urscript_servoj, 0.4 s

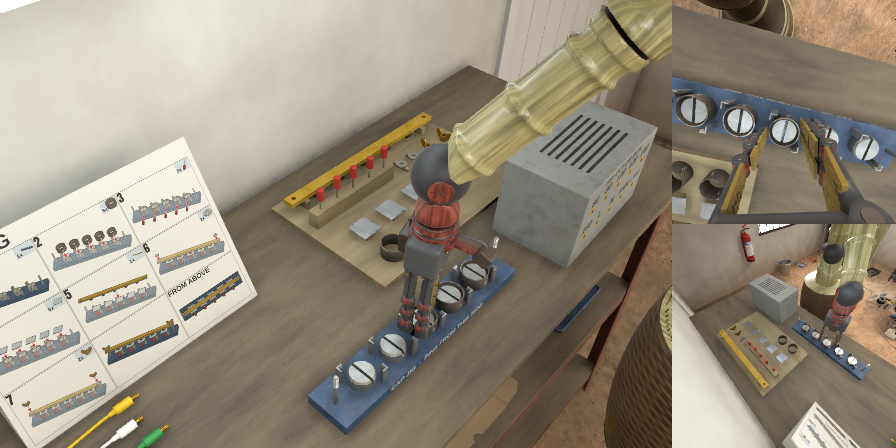R joints -47 9 33 97 0 40 21, 389 383 908, 0 0 -100, -44 90 0, 53. Torso joints 190. Base. Camera -99 910 1740, 60 -44 -67, -59 -81 0
servoj([-0.8161, 0.1658, 0.5838, 1.6897, 0.0004, 0.6943, 0.3629])
rq_move(152)
set_torso([0.190])
set_base([0.000, 0.000, 0.0000])

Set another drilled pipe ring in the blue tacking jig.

servoj([-0.8158, 0.1567, 0.5755, 1.6905, 0.0004, 0.7109, 0.3626])
rq_move(132)
set_base([0.000, 0.000, 0.0002])
